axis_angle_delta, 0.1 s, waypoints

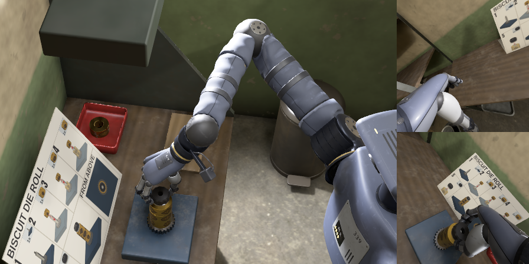R 497 -242 170, 0 0 -100, 100 8 0, 38, tips 15 20 124, 24 73 126, 6 73 125, -10 42 57, -22 42 51. L 488 250 271, 0 0 -100, -100 0 0, 96, tips 15 12 123, 21 -106 124, 4 -106 125, -13 -107 122, -28 -104 102. Base. Camera 654 611 1520, -17 -59 -79, -97 24 3

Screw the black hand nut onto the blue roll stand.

right position: 0.1 0.0 0.0; rotation: -0.01 0.00 -1.00 14.6; gripper: 2.4; thumb: 0.3 3.2 -1.0; index: -0.2 -1.8 -0.5; middle: 0.0 -1.6 -0.6; ring: 0.0 0.1 -0.1; little: 0.0 0.0 0.0
left position: 0.1 0.1 0.0
base: 0.0 0.0 0.0
